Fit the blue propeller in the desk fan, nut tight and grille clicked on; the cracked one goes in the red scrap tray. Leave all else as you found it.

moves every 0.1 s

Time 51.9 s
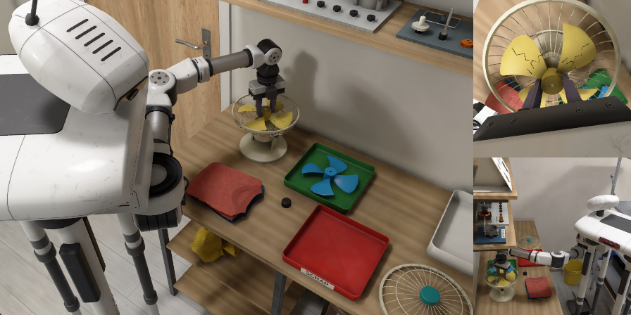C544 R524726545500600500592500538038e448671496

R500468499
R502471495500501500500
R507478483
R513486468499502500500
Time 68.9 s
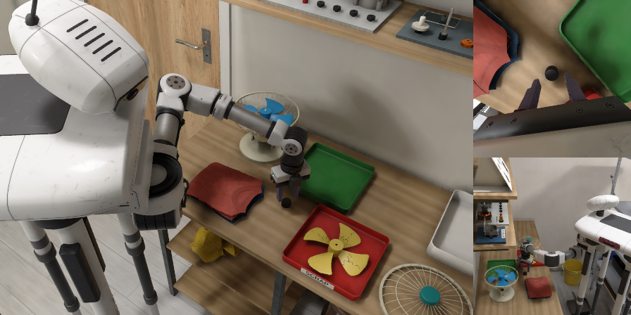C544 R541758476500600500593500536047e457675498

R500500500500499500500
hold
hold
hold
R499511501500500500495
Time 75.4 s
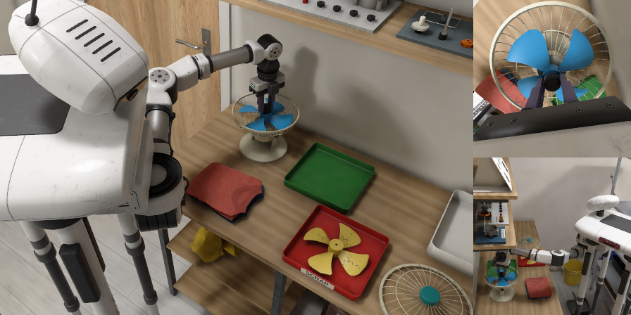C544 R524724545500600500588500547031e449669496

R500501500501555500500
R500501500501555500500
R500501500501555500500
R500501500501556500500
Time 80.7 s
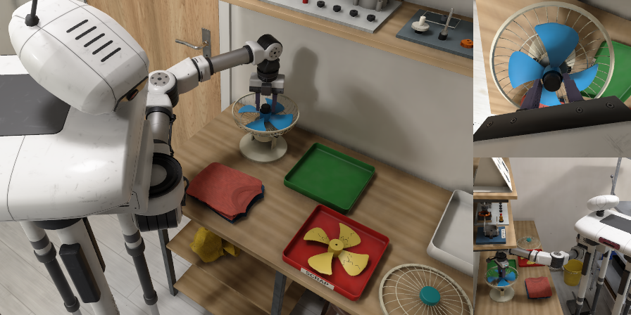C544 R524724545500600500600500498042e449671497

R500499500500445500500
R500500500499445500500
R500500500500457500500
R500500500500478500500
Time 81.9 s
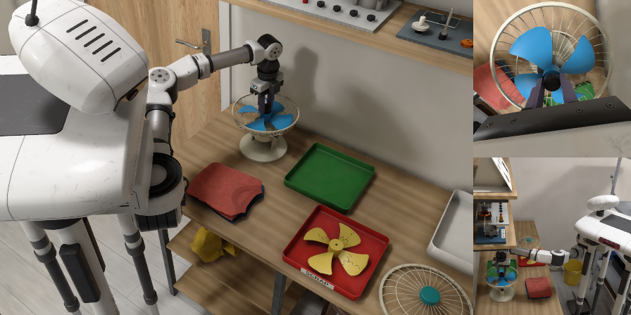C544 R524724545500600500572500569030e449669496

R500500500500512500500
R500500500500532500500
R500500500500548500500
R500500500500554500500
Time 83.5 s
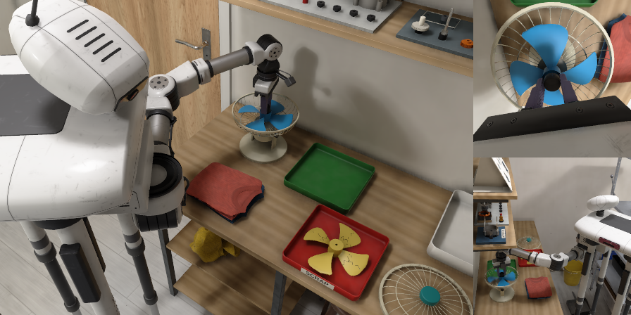C544 R524724545500600499454500411030e448675497

R499500500501555500500
R500500501501555500500
R500500501501555500500
R500500501501555500500
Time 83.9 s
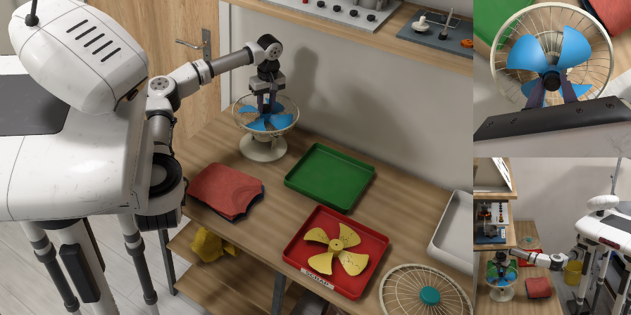C544 R524724545499600499405499469030e449676497

R500500501501555499500
R500500501501555499500
R500500501501555499500
R500500501501555499500
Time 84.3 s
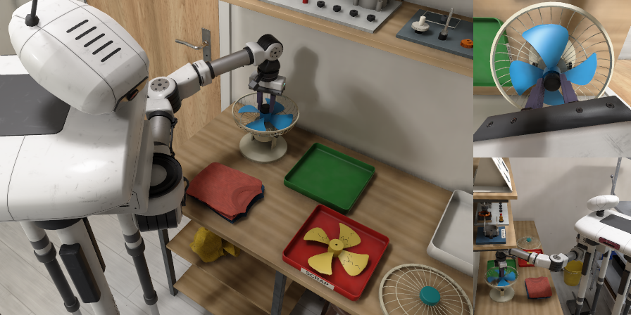C544 R524724545499600499411499545030e449677498

R500500501501543499500
R500500501500522499500
R500500501500506499500
hold
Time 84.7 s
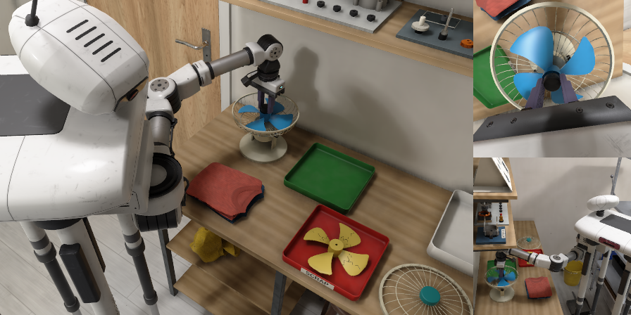C544 R524724545499600500428499569030e449678498

R500500501500500499500
hold
hold
R500500501500499499512
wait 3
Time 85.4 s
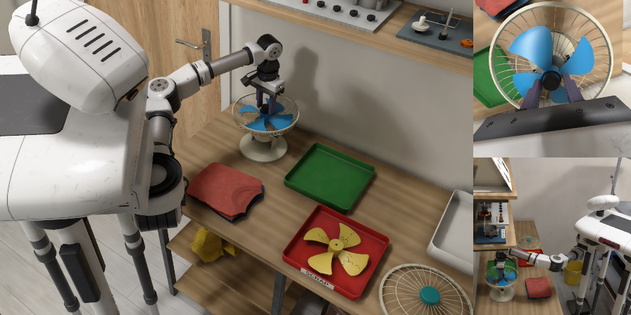C544 R524724545499600500428500569042e449678498

hold
hold
R500500499500489500500
R500500499500468500500
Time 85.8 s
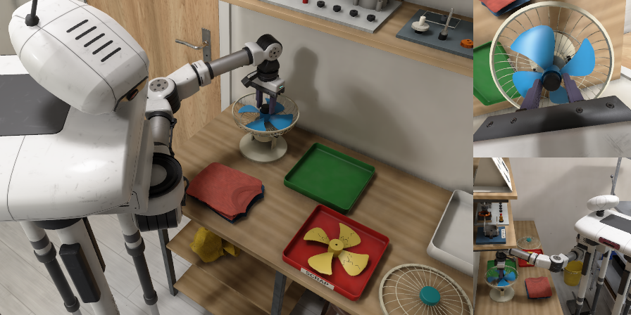C544 R524724545500600500421500561042e448678498

R500500500500452500500
R500500500499446500500
R500500500499445500500
R500500500500445500500e499502500
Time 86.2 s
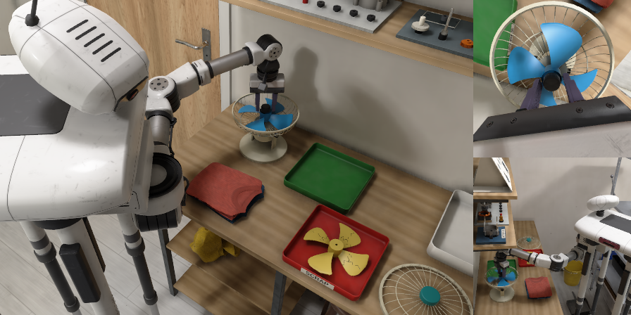C544 R524724545500600500401500490042e448677498

R500500500500445500500
R500500500499445500500
R500500500499445500500
R501500500500445500500
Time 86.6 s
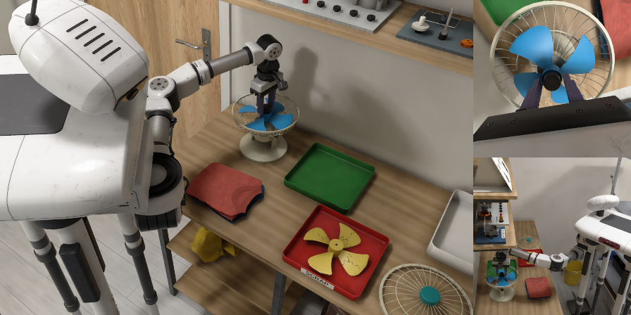C544 R524724545500600500436499423042e448677498

R500500500500445500500
R500500500500445500500
R500500500500445500500
R500500500500445500500
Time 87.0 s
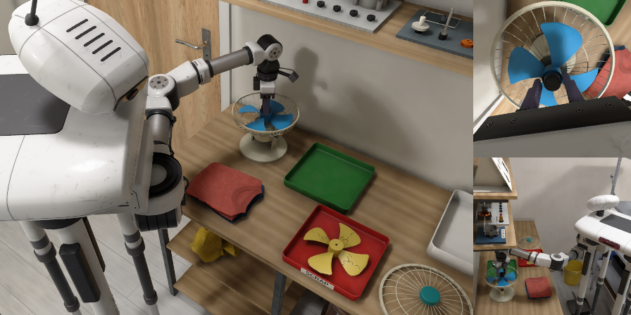C544 R524724545500600500509500400042e448675497

R500500500499445500500
R500500500499445500500
R500500500500445500500
R500500500500445500500
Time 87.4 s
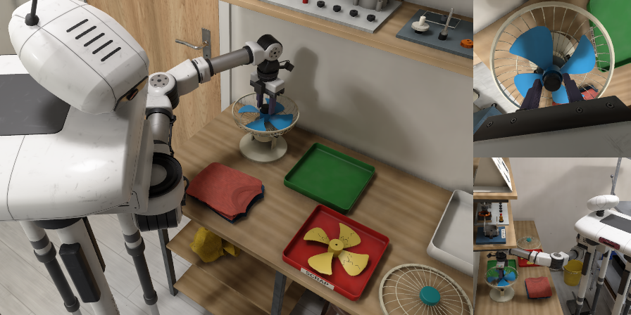C544 R524724545500600500570500428042e448673497

R500500500500445500500
R500500500500445500500
R500500500500445500500
R500500500500445500500
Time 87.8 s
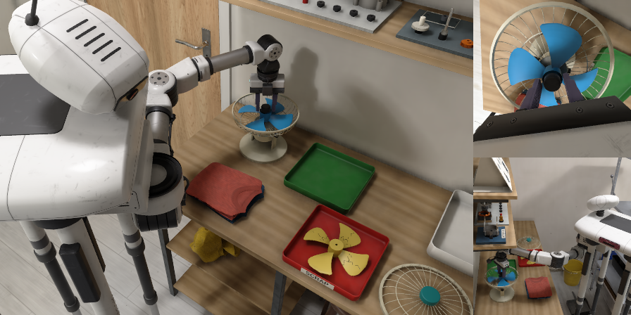C544 R524724545500600500600500508042e448671497

R500500500499446500500
R500500500499446500500e500497499
R500500500500457500500
R500500500500477500500
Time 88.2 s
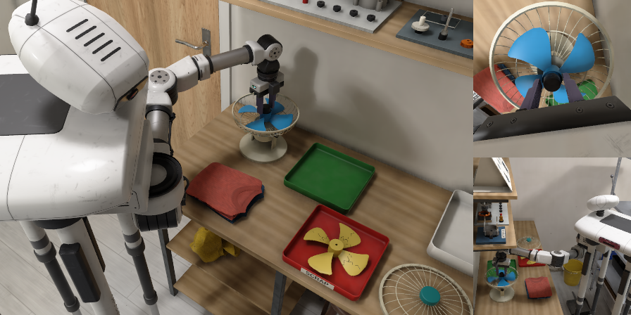C544 R524724545500600500574500568042e448670496

hold
hold
R500500500500500500460
R500500500500500500460
R500500500500500500460
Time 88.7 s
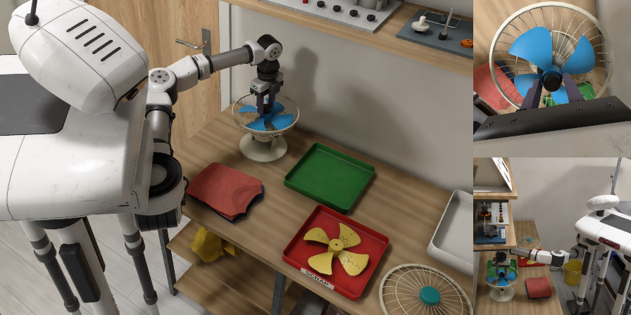C544 R524724545500600500572500569038e448669496

R500500500500500500462
hold
hold
R500500500500512500500
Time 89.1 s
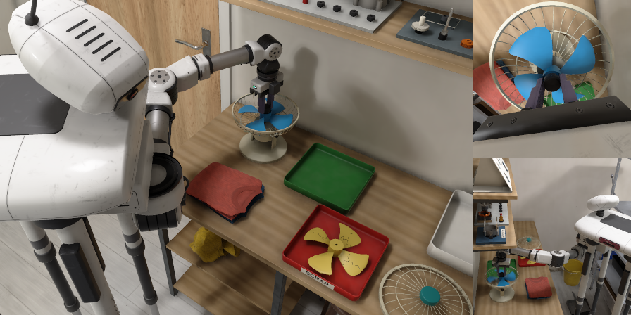C544 R524724545500600500573500569030e448669496

R500500500500533500500
R500500500500548500500
R500500500501554500500
R500500500501555500500
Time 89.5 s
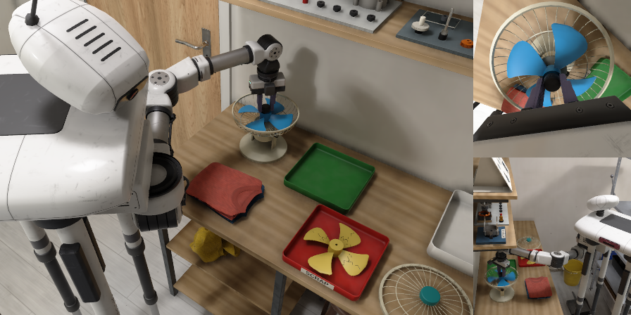C544 R524724545500600500600500509030e448671497

R500500500500555500500
R500500500500555500500
R500500500501555500500
R500500500501555499500
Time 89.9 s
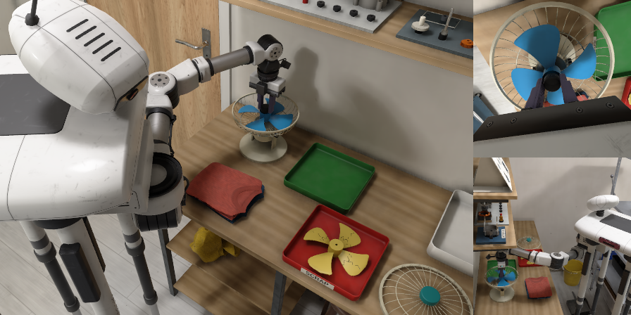C544 R524724545499600500577500436030e449673497

R499500500500555500500
R499500500500555500500
R499500500500555500500
R499500500501555500500
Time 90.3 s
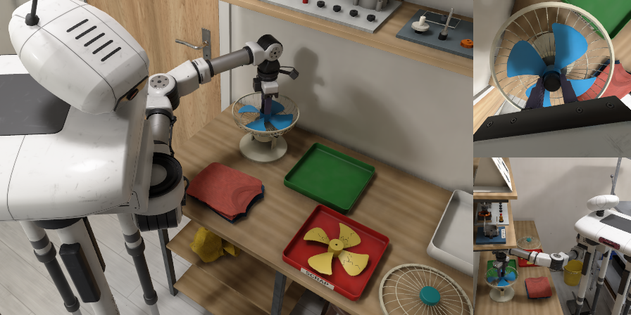C544 R524724545500600500510500401030e448674497

R499500500501555500500
R499500500501555500500
R499500500501555500500
R499500501501555500500
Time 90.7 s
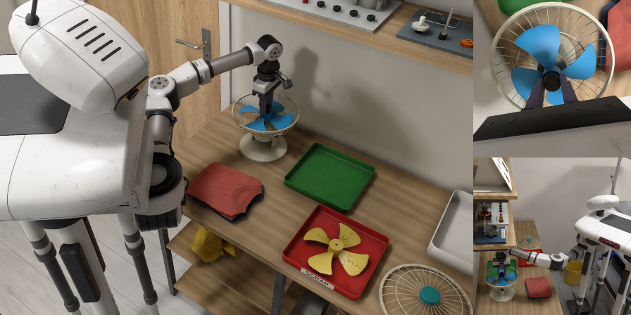C544 R524724545500600499437499422030e448676497

R499500501501555500500
R499500501501555500500
R499500501501554499500
R500500501501554499500
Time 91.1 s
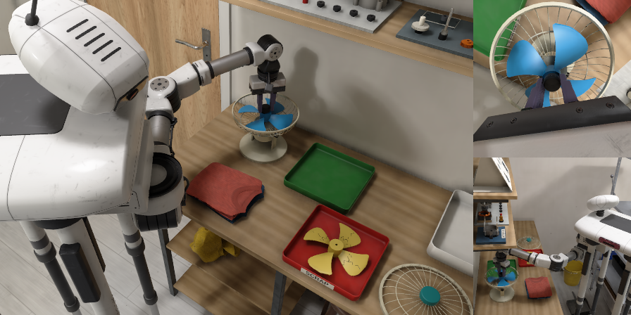C544 R524724544499600499402499479030e449677498

R500500501501555499500
R500500501501555499500
R500500501501555499500
R500500501501543499500
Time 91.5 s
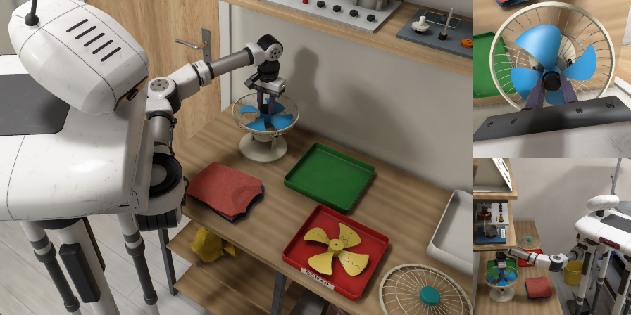C544 R524725544499600500420499560030e449678498

R500500501500523499500
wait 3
R500500501500500499512
hold
hold
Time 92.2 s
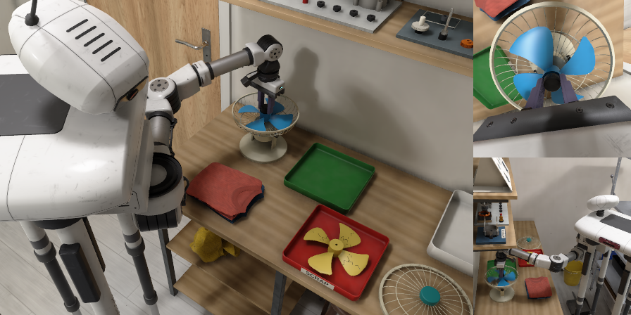C544 R524725545499600500428499570030e449678498

hold
R500500501500499499500
hold
R501500499500488500500
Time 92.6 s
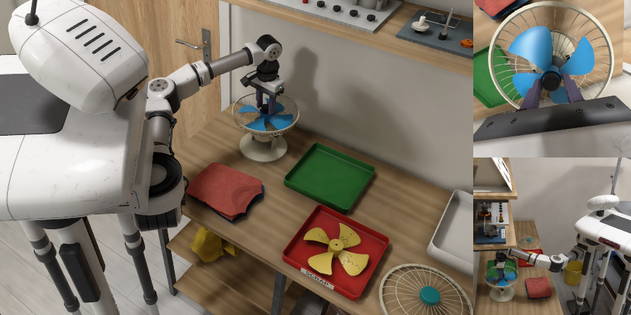C544 R524725545500600500428500569042e448678498

R501500499500467500500
R500500500500452500500
R500500500499446500500
R500500500499445500500
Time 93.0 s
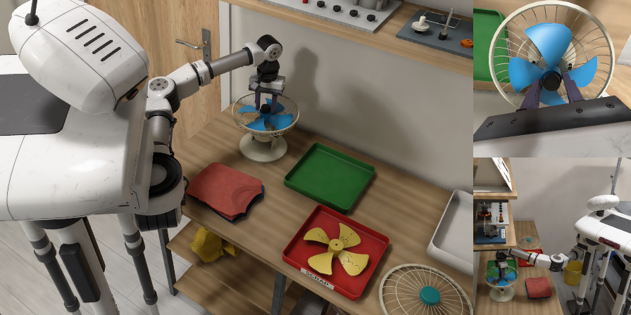C544 R524725545500600500402500519042e448677498

R500500500500445500500e500500500
R500499500500445500500
R500500500500445500500
R500500500499445500500
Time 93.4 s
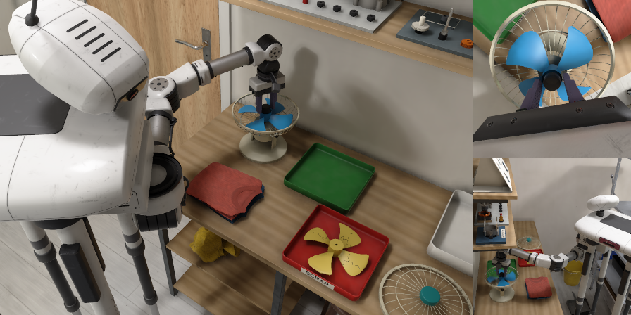C544 R524724545500600500417500444042e448677497

R500500500499445500500
R500500500500445500500
R500500500500445500500
R500500500500445500500
